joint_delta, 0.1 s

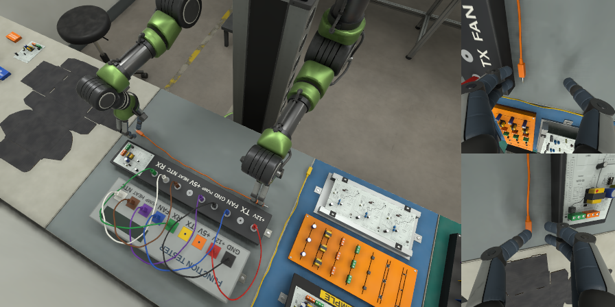R joints 9 -6 92 -5 -114 -10, 390 -279 48, 20 -1 -98, 98 0 20, 20, tips 0 -19 146, 12 18 147, -12 18 146. L joints -4 -10 94 -4 -114 5, 367 222 43, 19 11 -98, -98 3 -19, 82, tips 0 51 145, 12 -49 147, -12 -49 146. Torso joints 777. Base. Camera 612 238 796, -37 -21 -91, -47 88 -1

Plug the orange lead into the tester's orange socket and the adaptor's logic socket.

R501463546502528519501t500500500i500500500m500500500 L488471534489529529522t500511500i500488500m500488500 B500500500
